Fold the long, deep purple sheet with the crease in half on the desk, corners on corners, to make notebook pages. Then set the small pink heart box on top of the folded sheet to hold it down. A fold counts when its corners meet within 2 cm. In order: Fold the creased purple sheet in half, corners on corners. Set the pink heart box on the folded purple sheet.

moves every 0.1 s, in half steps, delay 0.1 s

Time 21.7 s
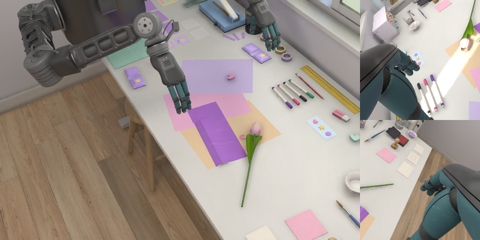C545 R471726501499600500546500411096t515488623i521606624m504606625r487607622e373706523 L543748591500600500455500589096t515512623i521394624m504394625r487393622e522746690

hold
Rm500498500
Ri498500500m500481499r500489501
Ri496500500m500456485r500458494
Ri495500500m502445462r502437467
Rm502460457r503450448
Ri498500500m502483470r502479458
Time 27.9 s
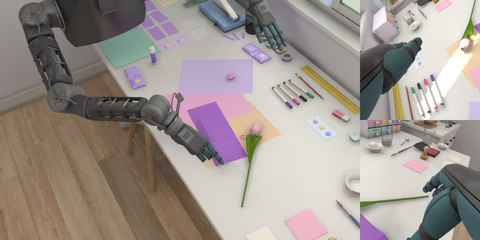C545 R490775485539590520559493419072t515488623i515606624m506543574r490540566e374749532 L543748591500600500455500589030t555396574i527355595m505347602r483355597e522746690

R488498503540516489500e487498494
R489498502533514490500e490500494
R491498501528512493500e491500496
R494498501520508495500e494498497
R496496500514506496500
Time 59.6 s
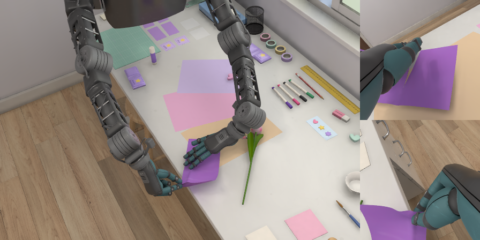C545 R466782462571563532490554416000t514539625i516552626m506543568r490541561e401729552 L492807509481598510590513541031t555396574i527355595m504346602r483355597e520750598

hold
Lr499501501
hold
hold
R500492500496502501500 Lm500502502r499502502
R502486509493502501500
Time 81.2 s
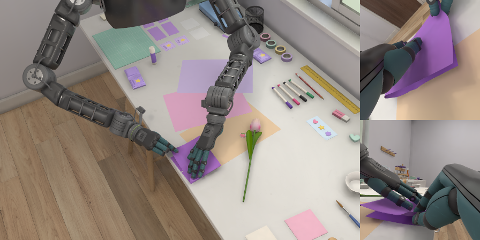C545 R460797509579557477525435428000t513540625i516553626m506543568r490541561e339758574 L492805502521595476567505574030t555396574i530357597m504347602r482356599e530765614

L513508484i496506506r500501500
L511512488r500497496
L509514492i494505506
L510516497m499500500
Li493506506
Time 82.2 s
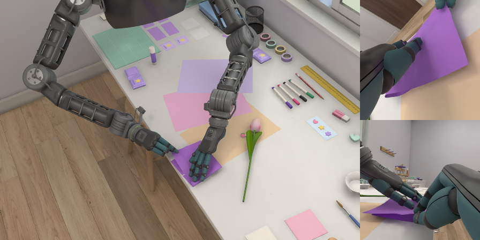C545 R461797509579557477525435428000t513542624i516554626m506543568r490541561e339758574 L494806498520595475567505574030t555396574i525356596m505346602r483358602e529764612

hold
Lm500501501
L507508502i498507507
L507492502
L508472504i499507507
L515458508504498499500
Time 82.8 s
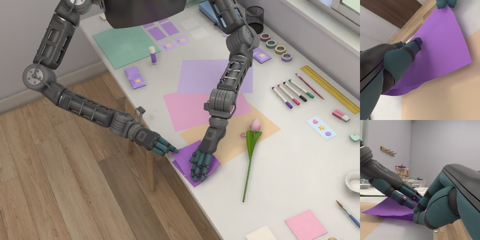C545 R460797509579557477525435428000t513542624i516554626m506543568r490541561e339758575 L494804499521595476567504574028t555396574i524360601m505347603r483358602e530763612

L520450517504502505500i502498498m500500499
L537446534505508512500i503494494
L552446550507512518500i503494494m500499499
L565456563505514519500
R501498502 L569470570504516517500
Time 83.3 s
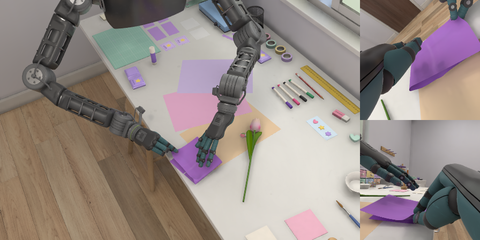C545 R460797509579557477525436428000t513542624i516553626m506543568r490541561e339758575 L502791507511597479570507571029t555396574i526357598m505347602r483358601e541762618

R502484506501502502500 L570488574503516513500
R506470513503506500500 L570504574503516510500
R510462518504508502500 L568512571502516509500
R511460519504508502500 L564514567502516509500
R513456515506508500500 L549510553502512506500
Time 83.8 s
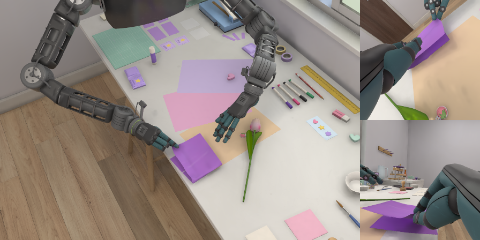C545 R462791512577558475523437426000t513542624i516553626m506543568r490541561e338754573 L520790525499598479579514560030t555396574i527357597m505346602r483358601e553763635

R513456513507506502500e499468477 L535506536501508504500
R515454511507506502500e502464475 L518504519
R518450509507506502500
R519450510510506502500
R519452510510504502500
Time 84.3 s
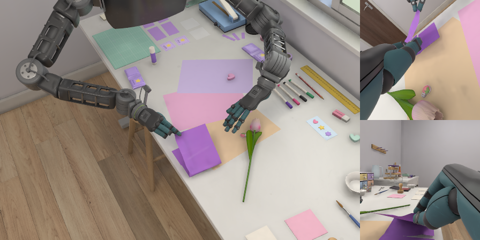C545 R466779515575561474519442421000t513542624i516553626m506543568r490541561e339746567 L526791532495598480581516556030t555396574i527357597m505346602r483358601e556763640

R516458510507504502500
R514466507507504502500
R508480504
hold
hold
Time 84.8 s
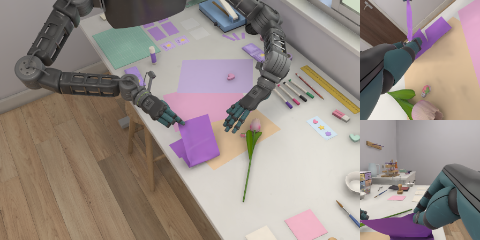C545 R469771517573563475517447417000t513542624i516553626m506543568r490541561e340742564 L526791532495598480581515556030t555396574i527357597m505346602r483358601e556763640

hold
R500500500
hold
hold
R500498497
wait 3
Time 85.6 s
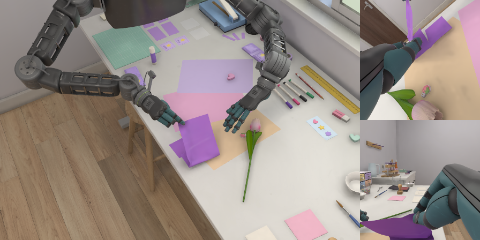C545 R469770516573563475517447417000t513542624i516553626m506543568r490541561e340742564 L526791532495598480581515556030t555396574i527357597m505346602r483358601e556763640

hold
R504494492506500500500 L487504506500492500500
R509488479510500502500 L471508512501484502500r500501501
R511484473511500501500e515472480 L454514520503474500500r500497496
R509486474513500503500 L444516523502468499500
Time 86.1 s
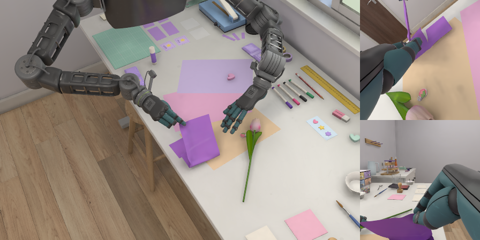C545 R470769513573565478518452414000t513542624i516553626m506543568r490541561e342739561 L521793534497598481575515565030t555396574i527357597m505346602r483360603e556765643

R509486474513500503500 L437518527500464500500
R509486474513500503500 L435516528498464501500
R509486474511500504500 L435516526501464502500
R509486477510500502500 L434514518501466502500
R506492485507500502500 L429514499500470500500
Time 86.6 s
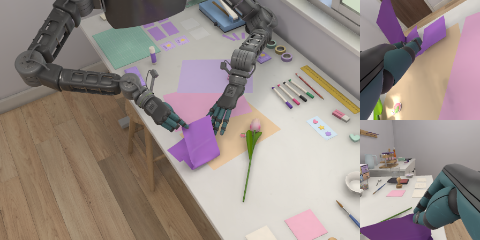C545 R473765507571568485519461410000t513542624i516553626m506543568r490541561e346733557 L505797541502598481551515585030t555396574i527357597m505346602r483358601e551772650

L420514486500474500500
L417514476500476500500
L419512469499478498500
L431514467499482498500
L445514465500486500500
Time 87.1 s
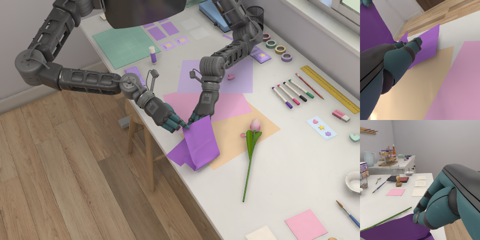C545 R473765506571569486519463409000t513542624i516553626m506543568r490541561e346732557 L485800535506598482532515594030t555396574i527357597m505346602r483358601e534781641

L468520464500492500500
L482522463
L490524464
L491522468
L495522478
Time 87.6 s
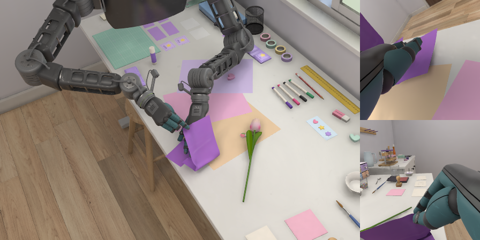C545 R473765506571569486519463409000t513542624i516553626m506543568r490541561e346732557 L479806526507598483529515595030t555396574i527357597m505346602r483358601e526782634

L498518488
L502518493
R502498499 L503516495
R503496487507500502500 L502514496r500501500
R506496476515498503500 Lm500502502r500501500
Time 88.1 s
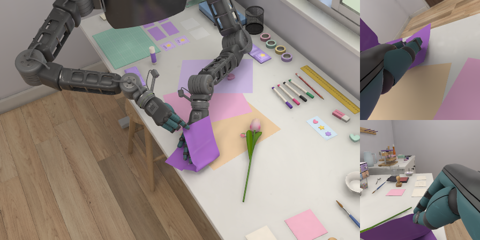C545 R473765505571570487519464408000t513542624i516553626m506543568r490541561e347731556 L479809523506598481529517594031t555396574i527355595m504345600r483357600e525782633

R509494464525496505500 Li500502502r499500499
R511494457530494508500 Lm500502503r499496494
R513492453533494509500e542416475 Li500502502m500502503r500499498
R513496453533496509500e549418477 Lm500503503r499496493
R511496451533498509500e554444483 Lm501501502r500499496e497498497
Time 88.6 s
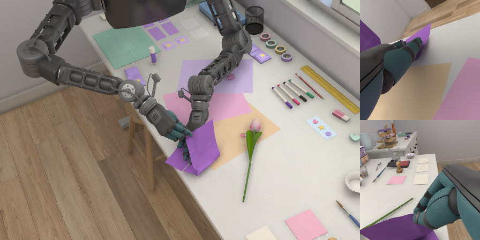C545 R476764495566574509524490403000t513542624i516553626m506543568r490541561e356715551 L479809523506598480529518594031t555396574i527356595m504345600r483357600e525782634

R511498454530498508500e552480488 Li500503503m501503503r499496492e496498495
R510502465526496507500 Lm501504504r500499498
R509502479519496505500 Li500503504r500500501
R505502491 Lm501504505r500502504
Li500503504r500501502
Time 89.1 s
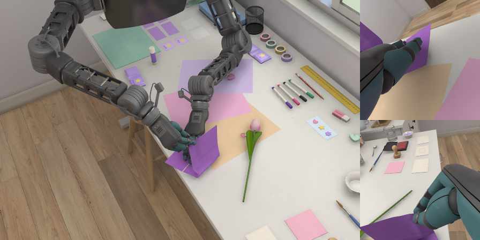C545 R478763487562574525526510404000t513542624i516553626m506543568r490541561e366713549 L479809522506598480529517594031t555396574i527356596m504345600r482355597e525782634

Lm500504505
Li500504505m500505505
hold
Lm501505505
Li500504504
R500502503 Lm501505505
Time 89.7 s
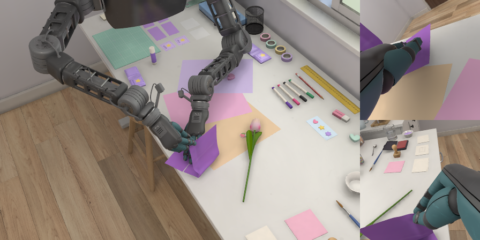C545 R478763487562574525526510404000t513542624i516553626m506543568r490541561e366713549 L479809522506598480529518594030t555396574i527356597m504347601r482355598e525782634

hold
Lm501505506
Lm501504505
Lm501505506
hold
Lm501505505
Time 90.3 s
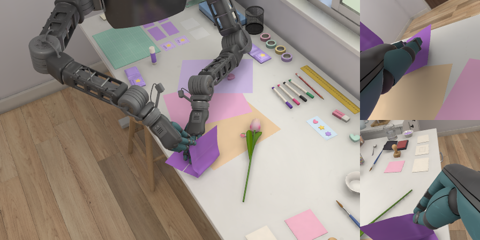C545 R478764488562574525526510404000t513542624i516553626m506543568r490541561e365713549 L479809522506598479529518594029t555396574i527357597m504347602r482355598e525782634

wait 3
R497500503 L509510508506508498500
R495502504 L516508510506516498500
R492502506497500500500 L523508512506526498500i501503503
R488504510496500498500 L526508512506532498500
R483502511 L527508511506536498500m501504505
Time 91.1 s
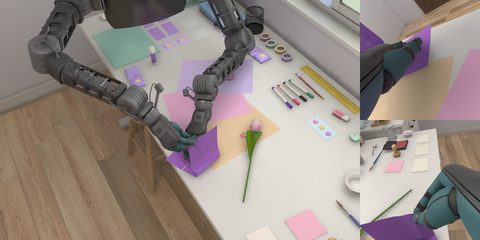C545 R477764488563574524526509404000t513542624i516553626m506543568r490541561e363713549 L482809523504598479541518590029t555396574i527357597m504347602r482355598e532779634

R483502511497500500500 L526508509507536499500
R485500513497500500500 L526508507506538500500
R485500513 L525508505504538499500
R482502513497500500500 L524508504504536499500i501502503
R483502511496500498500e481490505 L520506502506534498500
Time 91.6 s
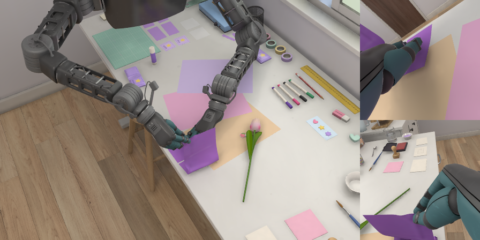C545 R473764491563574522526506404000t513542624i516553626m506543568r490541561e358712550 L488809524497598479567517572029t555396574i527357597m504347602r482355598e541773632

R486500509 L515506503505528496500m502504505e513478481
R488500505499498498500 L511508504503520497500i500502502e510482487
Lm502503504
R498504504500500500500 Lm502504504
hold
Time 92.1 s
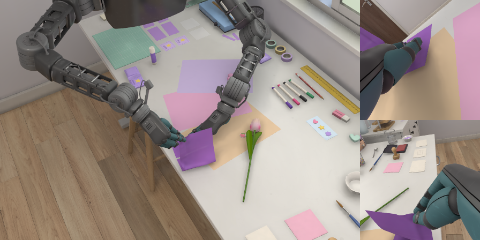C545 R470764492564574521527504404000t513542624i516553626m506543568r490541561e355711551 L491809524494598480578517560030t555396574i527357597m504346602r482355598e543770630

R500500500 Lm502504504
L501508504i500501501m502503503
L501508504505502496500
Lm502503502
R500502503t502504499i501493498 Li500500499m502502502
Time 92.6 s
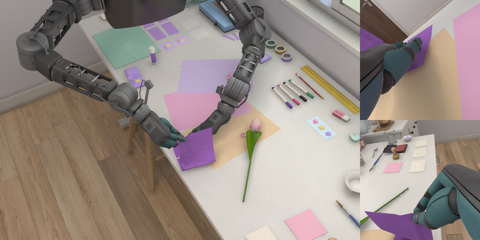C545 R470764492564574520527504404000t513542624i516553626m506543568r490541561e355711551 L491808523494598480578517560028t555396574i527358598m504348604r482355598e543769630

R500504503t502499500i500499499m500500503r500500502 Lm502502501
R500506503t502493500i499506499m500500505r500499505 Li500499499m503502501
R501508502t502492500i499508499m500500505r500499505 Lm503501500
R500508503t501492500i499509499 Lm503500499
R500510503t500496500i499505500 Lm503500497
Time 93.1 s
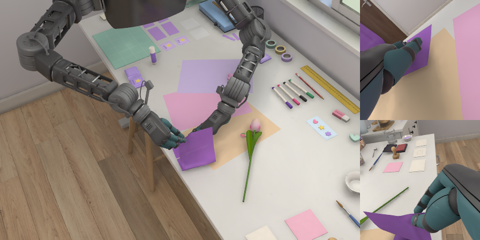C545 R470765492564574520527504404001t515535624i516558625m506543573r490540566e355711551 L491809523494598480578517560029t555396574i527357597m504347603r482355598e543769630

R500510503 L500508506m502499496
R501510504 Lm502499496
Lm501500499
R501504502 Lm499502502
Lm498502504
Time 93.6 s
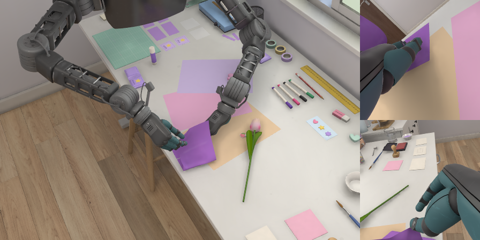C545 R470767493564574520527504404005t515532624i515561625m506543574r490540566e355712551 L491809524494598481578516560031t555396574i526355595m507345598r482355598e543769630

Li501502503m498502504
Lm498503505
Li501503503m499502504
Lm499503504
hold
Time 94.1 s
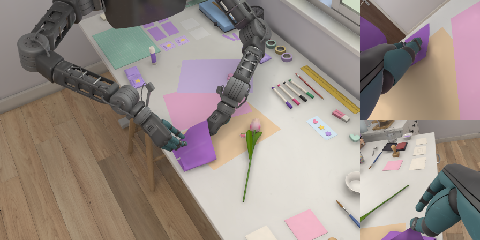C545 R470767493564574520527504404005t515532624i515561625m506543574r490540566e355712551 L491809524494598481579516560031t555396574i527356596m504345600r482355598e543769630

hold
Lm500503504
R500500500t500504500i500497500 Li501502503m500504504
R497496490t500505500i500496500 L498504504506498500500m500504505
R492490475t500505500i500495500 L497504505509496505500
R471496472t500505500i500495500 L495504507515496508500
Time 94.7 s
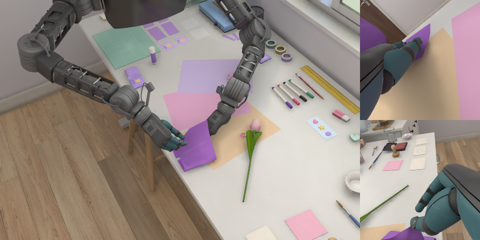C545 R470767492564574520527504404000t515536624i516558625m506543574r490540566e356712551 L490809524493598482578517561030t555396574i527357597m504346601r482355598e543769630

R448510478t500504500i500495500 L494504508516494510500m500504504
R431534492499502498500t500504500i501495500 L494504508516494510500i500501501
R434554508497502497500t500504500i501495499 L495506509514496507500i499500499
R445578525498504494500t500505500i501494499 L498504507510498502500i499499498m501505505
R461588535498504491500t500506499i501494498
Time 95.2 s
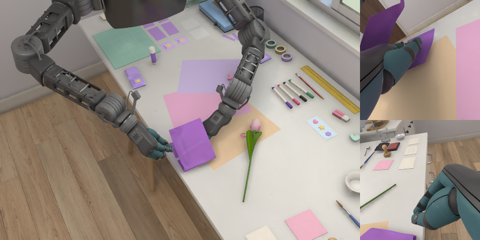C545 R457774489565574519526502403000t515540625i517552626m506543574r490540566e345718555 L489809526484598492574517565029t555396574i527358599m503345600r482355598e542770629

R481586539499504493500t500503499i500498499
R501574536499502496500t501506498i501495499m500500498r500500498
R515558527i501494498m500500497r500500497 Li500499500m502505506
R518546521m500500497r500500497
R513526513m500500497r500500497e508522501 L500506503m501506507
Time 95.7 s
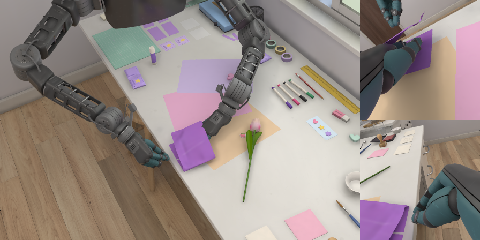C545 R455793497569571517524500403000t515542625i517552626m506543572r490540564e343730558 L489809526484598492573517566030t555396574i527356596m504346601r482355598e542770629

Rt501505498i501495498m500500497r500501498e504506499 Lm501506507
R500500500r500501498
Lm501507507
Rt500504498
hold
R497506513503500495500i500496499 L501506504503500497500
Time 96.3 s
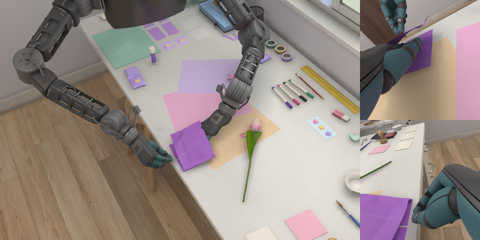C545 R456795498569571517523500403000t515541624i517552625m506543568r490541561e344731558 L489808526484598492573517566030t555396574i527356597m504346601r482355598e542770629

R496512527507500486500 Lm501506507
R495518538509500482500
R497516539509502479500
R506514529508502485500
R515510518504500492500i501496499
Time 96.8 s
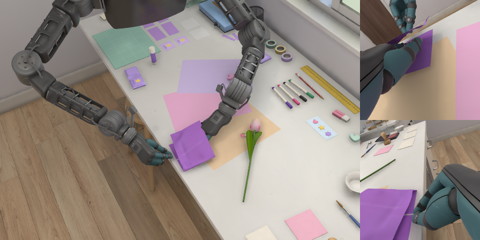C545 R456798506577560520523503403000t515541624i516552626m506543568r490541561e339738562 L489808526484598492573517566030t555396574i527356597m505346602r482355598e542770629

R525504502t501504499 Lm501507507
R529504491
R529502481 Lm500507507
R525502474
R521500469i501496498
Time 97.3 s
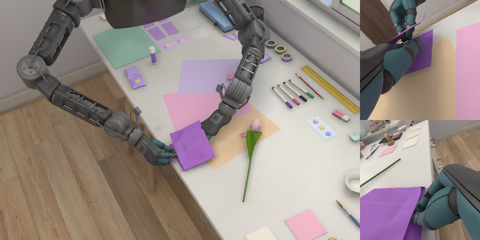C545 R462799504578559521523503403000t515541624i517552626m506543568r490541561e346739560 L489808526484598492573517566030t555396574i527356597m505347602r482355598e542770629

R521500469
R517500470t500505498i500496498
R515502472i500495499
R512502474
R509502479t501505499
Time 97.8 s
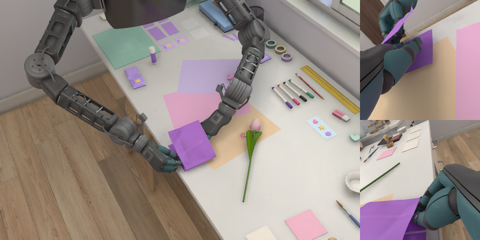C545 R467799496578559521523503403000t514541624i517552626m506543568r490541561e355732554 L489808526484598492573517566030t555396574i527356597m505347602r482355598e542770629

R506502482t501506499
R506502482
R506500482
R506502482
R504504486
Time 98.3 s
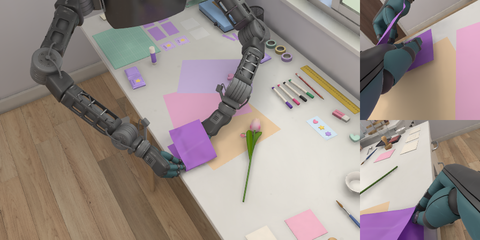C545 R468799491578559520523503403000t514541625i517552626m506543568r490541561e363725550 L489808526484598492573517566030t555396574i527356597m505347602r482355598e542770629

R504508492
R502510496
R502508499501500502500
Lm500506507
hold
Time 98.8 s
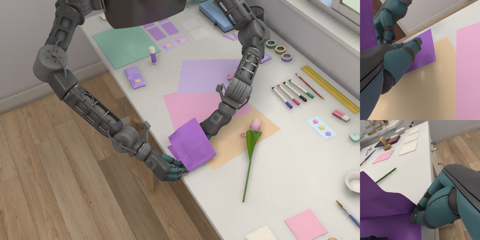C545 R469799489578559521523503403000t516540625i517551626m506543568r490541561e366723549 L489808526484598492573517566030t555396574i527356597m505347602r482355598e542770629

hold
hold
L500508503
Lm499507507
Lm499506506
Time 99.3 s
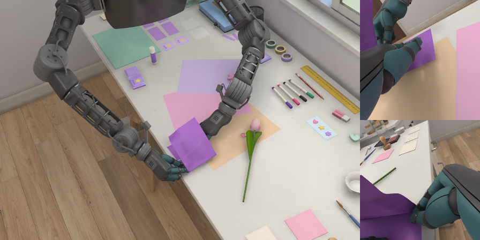C545 R469799489578559521523503403000t517540625i517551626m506543568r490541561e366723549 L489808526484598492573518566030t555396574i527356597m505346602r482355598e542770629

hold
Lm499506507
hold
hold
Lm500507507
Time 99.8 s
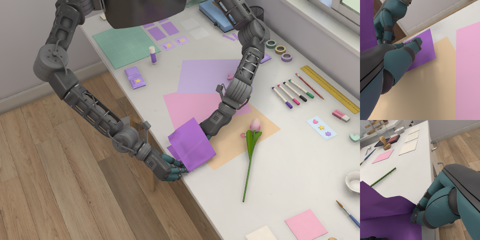C545 R469799489578559521523503403000t517540625i517551626m506543568r490541561e366723549 L489808526484598492573518566030t555396574i527356597m504346602r482355598e542770629

Lm500508508
Lm500507506
hold
hold
hold
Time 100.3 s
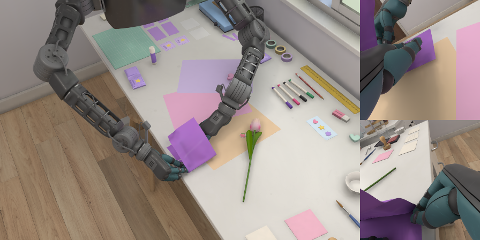C545 R469799489578559521523503403000t517540625i517551626m506543568r490541561e366723549 L489809526484598492573517566030t555396574i527356597m504347601r482355598e542770629

hold
L501504504m500507508
L501496504
L505488506
L520484517
L537480532m501503504
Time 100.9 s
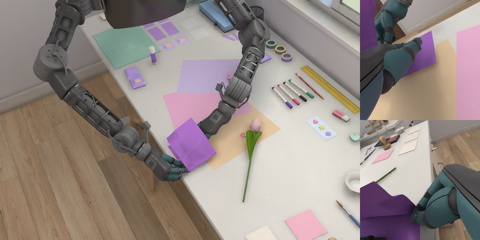C545 R469799489578559521523503403000t517540625i517551626m506543568r490541561e366723549 L490806527485599493573516566027t555396574i527356597m504352607r482355598e543769630

R500506503 L549480543m500498499
L555478548m500495495
L565478553m500497496
L572476549500502500500m500497496
L568470513494508492500m500501500
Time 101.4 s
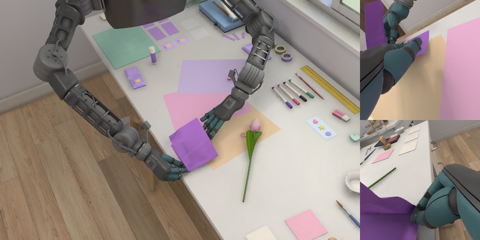C545 R469799489578559521523503403000t517541625i517551626m506543568r490541561e366723549 L505801539485599493574516566028t555396574i527356597m504350607r482355598e554766642

L559464471487516482500m500496495
L554456439484520477500
L550456429484522474500
L541462427484520474500
L524470425484520477500
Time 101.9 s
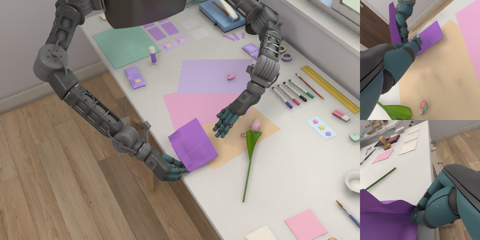C545 R469799489578559521523503403000t517541625i517552626m506543568r490541561e366723549 L520791525502598481586508551028t555396574i527356597m504350606r482355598e555759631

L494484427486516483500m500501500
L469494429490512488500m500497496
L460502442492510491500
L468502459492508494500
L483502480
